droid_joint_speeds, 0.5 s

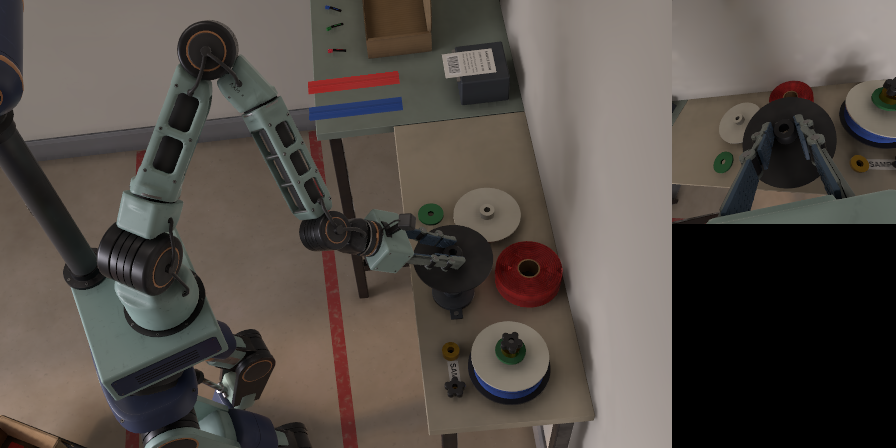R joints -38 47 -62 139 -37 -52 -125, 540 -126 953, 76 -11 -64, -15 -99 0, 35. Torso joints 374. Camera 122 -928 2346, 15 56 -81, 90 -41 -12

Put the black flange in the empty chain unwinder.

[0.03, 0.07, 0.05, 0.00, 0.07, -0.06, -0.02, 1.00, 0.000]
